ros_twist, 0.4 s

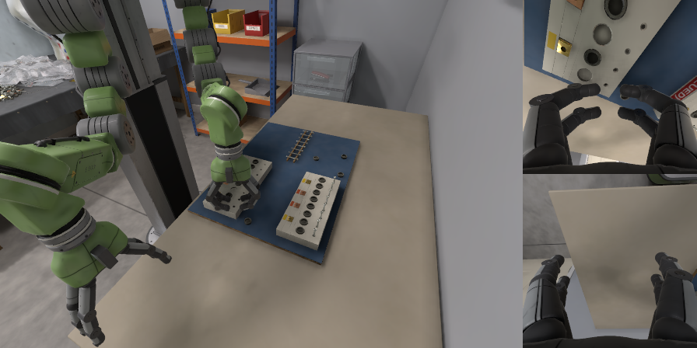R 403 -501 91, 18 0 -98, 0 100 0, 126, tips 18 -74 147, 18 74 147, -18 74 147, -18 -74 147. L 452 -224 49, 8 -15 -99, 88 48 0, 24, tips 18 20 130, 18 -20 131, -18 -20 130, -18 20 131. Base. Camera 708 -557 516, -35 67 -66, 90 44 -3

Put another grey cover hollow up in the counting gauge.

right_twist: {linear: {x: 0.000, y: 0.000, z: 0.000}, angular: {x: 0.00, y: 0.00, z: 0.00}}
right_gripper: {position: 0.126}
right_thumb: {thumb_x: 0.000, thumb_y: 0.000, thumb_z: 0.000}
right_index: {index_x: 0.000, index_y: 0.000, index_z: 0.000}
right_middle: {middle_x: 0.000, middle_y: 0.000, middle_z: 0.000}
right_ring: {ring_x: 0.000, ring_y: 0.000, ring_z: 0.000}
left_twist: {linear: {x: 0.107, y: -0.038, z: -0.033}, angular: {x: 0.00, y: 0.00, z: 0.61}}
left_gripper: {position: 0.024}
left_thumb: {thumb_x: 0.000, thumb_y: 0.000, thumb_z: 0.000}
left_index: {index_x: 0.000, index_y: 0.000, index_z: 0.000}
left_middle: {middle_x: 0.000, middle_y: 0.000, middle_z: 0.000}
left_ring: {ring_x: 0.000, ring_y: 0.000, ring_z: 0.000}
cmd_vel: {linear: {x: 0.000, y: 0.000}, angular: {z: 0.000}}
